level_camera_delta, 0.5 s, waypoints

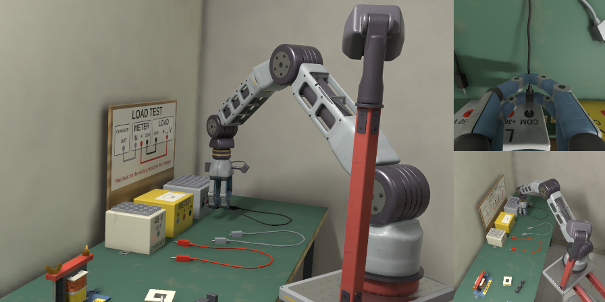R 4 439 1684, 3 100 -2, -27 -1 -96, 0, tips 19 -6 147, 18 4 147, -18 12 145, -18 -11 145. Base. Camera 492, 1 16 99, 100 -6 0

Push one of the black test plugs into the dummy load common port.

R480500507500499499500t500534475i500456462m500457469r500542470 B500500500
